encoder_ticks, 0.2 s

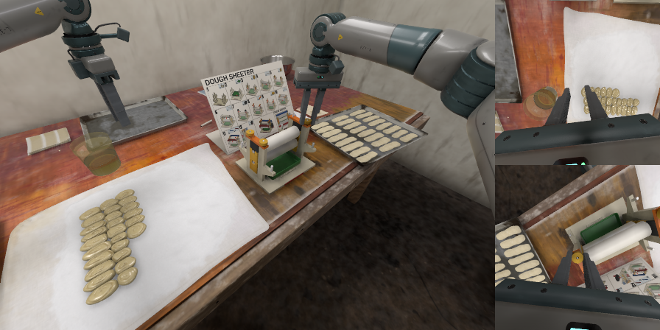R joints 107 26 -100 66 -76 93 39, 743 -206 177, 1 0 -100, -1 100 0, 26. L joints 113 48 -96 85 -76 102 -5, 644 361 239, 0 0 -100, -68 -73 0, 35. Torso joints 605. Base. Head 0 42. Camera 141 1 517, 74 0 -67, 0 -100 0
3260,2339,912,2794,1186,3109,2488,26,3336,2593,956,3012,1188,3210,1987,35,605,0,0,2048,2048,2525

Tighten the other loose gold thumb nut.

3272,2335,887,2790,1208,3103,2903,0,3336,2593,956,3013,1188,3210,1987,35,605,0,0,2048,2046,2525
